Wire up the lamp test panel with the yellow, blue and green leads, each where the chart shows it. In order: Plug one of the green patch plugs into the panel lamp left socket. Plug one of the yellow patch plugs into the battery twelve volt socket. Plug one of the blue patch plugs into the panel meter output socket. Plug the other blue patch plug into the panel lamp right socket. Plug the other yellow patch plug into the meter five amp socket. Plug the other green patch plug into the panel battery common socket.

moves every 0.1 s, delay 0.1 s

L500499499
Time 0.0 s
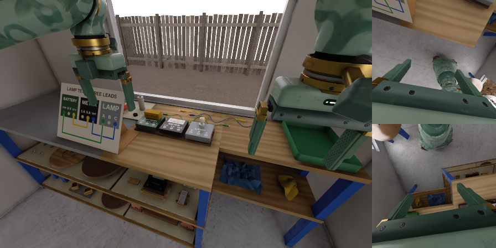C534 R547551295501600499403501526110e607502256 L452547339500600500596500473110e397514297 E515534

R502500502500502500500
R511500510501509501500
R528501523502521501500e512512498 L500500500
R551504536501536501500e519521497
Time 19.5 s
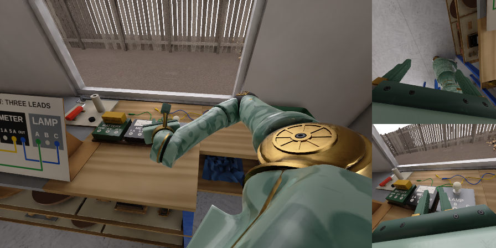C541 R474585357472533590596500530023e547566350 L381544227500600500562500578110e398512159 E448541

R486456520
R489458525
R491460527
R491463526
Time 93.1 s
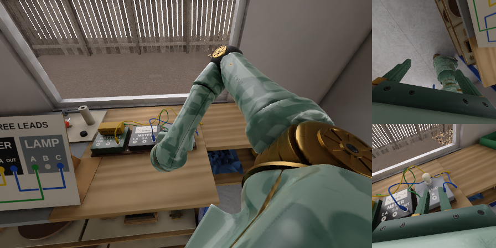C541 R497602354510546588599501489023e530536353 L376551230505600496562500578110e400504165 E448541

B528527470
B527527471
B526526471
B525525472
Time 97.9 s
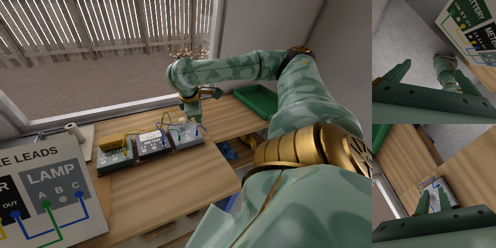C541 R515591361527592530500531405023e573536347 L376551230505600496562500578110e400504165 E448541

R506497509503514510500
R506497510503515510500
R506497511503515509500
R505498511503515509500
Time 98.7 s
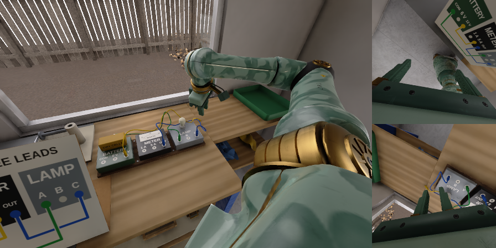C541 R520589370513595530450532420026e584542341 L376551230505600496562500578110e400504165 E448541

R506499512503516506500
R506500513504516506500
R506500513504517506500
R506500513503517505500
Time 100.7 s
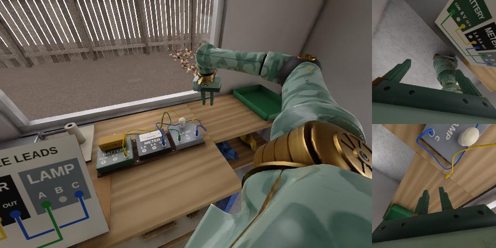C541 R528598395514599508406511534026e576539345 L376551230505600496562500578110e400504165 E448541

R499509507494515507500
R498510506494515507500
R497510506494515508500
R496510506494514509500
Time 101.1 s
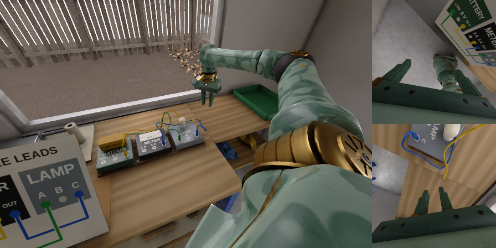C541 R527601398505600496416506554026e572538347 L376551230505600496562500578110e400504165 E448541

R495510506494514509500
R494513506493513510500
R493517506494512510500
R493520507496510508500e491510503
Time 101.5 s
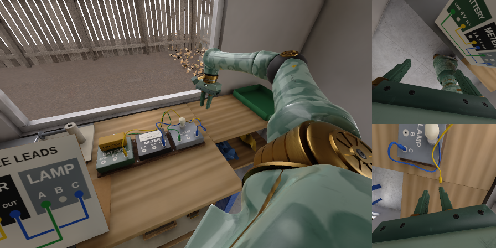C541 R525607401490599486429502570026e569539349 L376551230505600496562500578110e400504165 E448541

R493520507498507506500e490511504
R494516505499504503500e491510503
R496511503499502501500e492506502
R498506501
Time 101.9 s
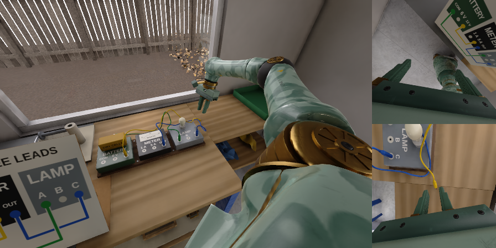C541 R522615404480596483437500578026e564543350 L376551230505600496562500578110e400504165 E448541

hold
hold
R501502500
R501506500
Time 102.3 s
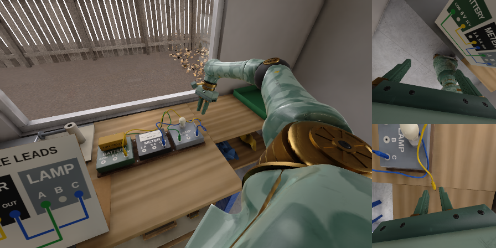C541 R521617404479596483438500578026e563543351 L376551230505600496562500578110e400504165 E448541

R502512500
R502517499
R499517498
R496515497500501500500
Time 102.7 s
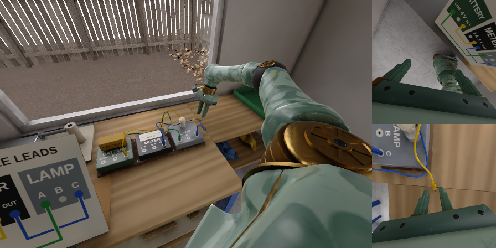C541 R522623404479596483438500578026e562545351 L376551230505600496562500578110e400504165 E448541

R495511496
R496507496
R497504497
R498502498
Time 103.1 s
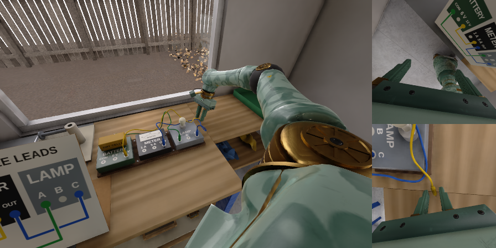C541 R520627402479596483438501579026e560547351 L376551230505600496562500578110e400504165 E448541

hold
hold
R500499500501500501474
hold
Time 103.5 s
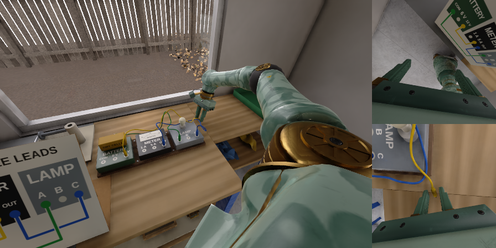C541 R519628402479596483438500579026e560547351 L376551230505600496562500578110e400504165 E448541

R501499500500500500500
hold
R500500499
hold
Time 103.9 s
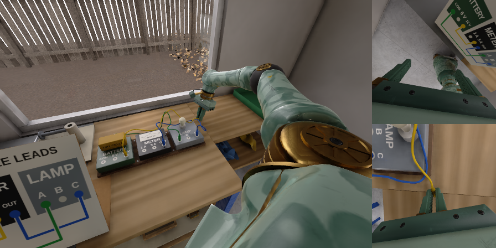C541 R519628402479596483438500579009e561547351 L376551230505600496562500578110e400504165 E448541

hold
hold
R501497500
R501493500
R502485499
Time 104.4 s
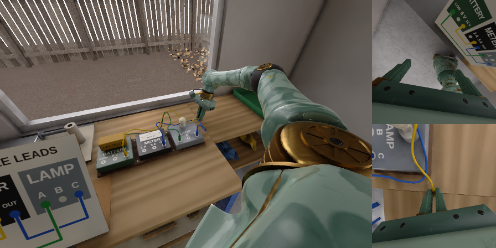C541 R519627402479596483438500579009e561547351 L376551230505600496562500578110e400504165 E448541

R504478498501499499500
R507472497502497498500
R509469497503495496500
R510471496505492494500
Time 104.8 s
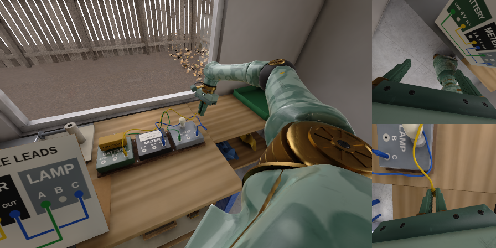C541 R522617402481597486436499577009e566544350 L376551230505600496562500578110e400504165 E448541

R509477496507490492500
R507482497509489491500
R505486497510488491500
R503487497510487492500
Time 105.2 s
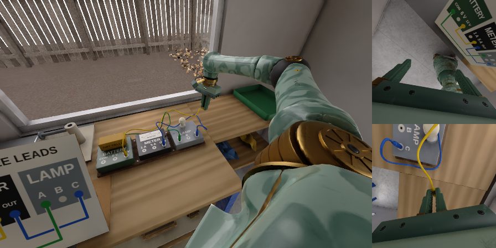C541 R525607401494600496425499566009e572541347 L376551230505600496562500578110e400504165 E448541

R502487497509487492500
R502488496509486493500
R501488496510485494500
R499487496509485495500
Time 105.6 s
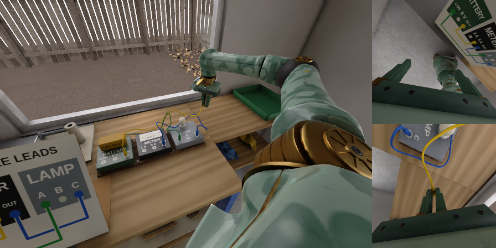C541 R526602399505599511412499548009e576541345 L376551230505600496562500578110e400504165 E448541

R498486496509485495500
R497487496509485495500
R496488496508485496500
R495488495508484497500
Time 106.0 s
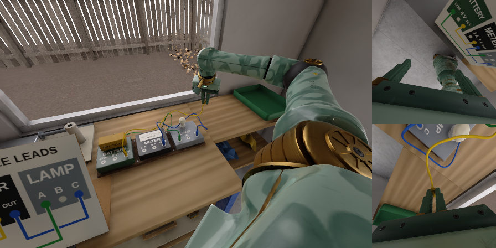C541 R524596398507596526404500527009e580542343 L376551230505600496562500578110e400504165 E448541

R495488494507483498500
R494488493506483498500
R493488492506483498500
R492489492505483498500
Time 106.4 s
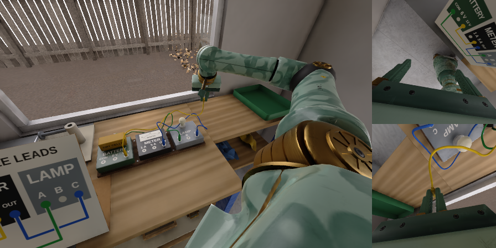C541 R522591395502593537400502501009e584543341 L376551230505600496562500578110e400504165 E448541

R491490492504482499500
R491491491504482499500
R491491490503482499500
R489491489502482499500
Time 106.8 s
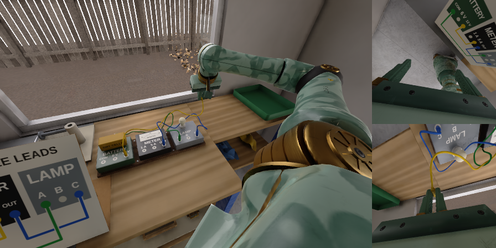C541 R518587391493590542404505474009e587544339 L376551230505600496562500578110e400504165 E448541

R489491488501482498500
R489493487500482498500
R488494486499482498500
R489495484498482497500
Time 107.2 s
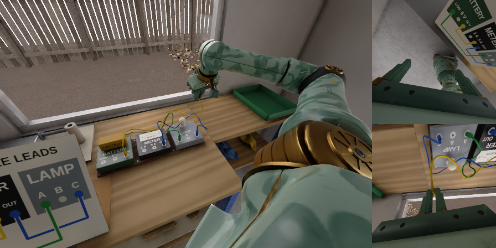C541 R513584386484590540415508449009e589544338 L376551230505600496562500578110e400504165 E448541

R489496482498482496500
R489497482497482495500
R489498482497483495500
R490499482496483494500
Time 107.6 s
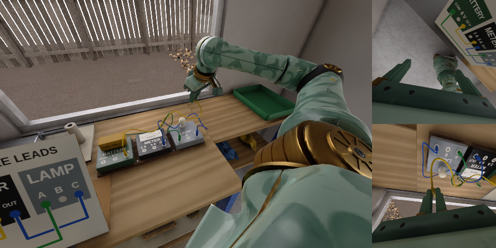C541 R508582378480593532432510427009e587543339 L376551230505600496562500578110e400504165 E448541

R490500481496483493500
R490500482497484493500
R490501483497485492500
R490501483497485491500
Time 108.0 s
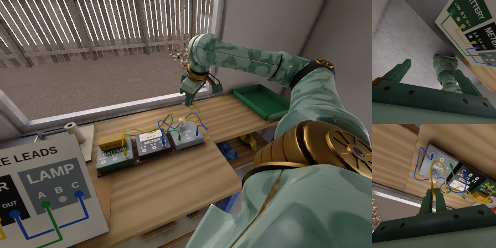C541 R504582371483596522454512412009e583541342 L376551230505600496562500578110e400504165 E448541

R490501484497485490500e482490511
R490501484497485490500e480489511
R491501485497485490500e479490510
R492502486498486489500e478491510
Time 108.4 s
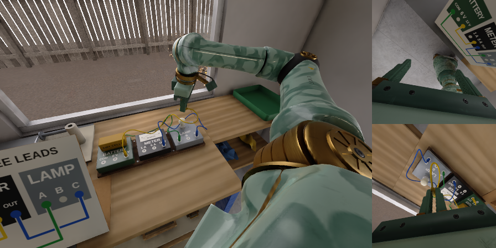C541 R499584364494599515477513404009e575538346 L376551231505600496562500578110e400504165 E448541

R491502487499486489500e476490509
R491503488500486489500e476491509
R492503488501486488500e475491508
R493503488501486488500e474491507
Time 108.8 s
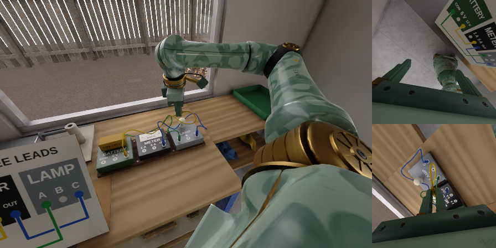C541 R495585358507599514501514401009e565534350 L376551230505600496562500578110e400504165 E448541

R492504488501486488500e474491506
R493505488502486488500e473492505
R493505487503486488500e473492504
R494506487503487489500
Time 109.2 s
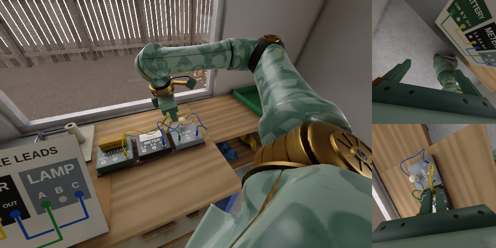C541 R492587353522595520525514404009e553530352 L376551230505600496562500578110e400504165 E448541

R494506488503487489500
R493506490504486489500
R493506491505486489500
R493506491505486489500
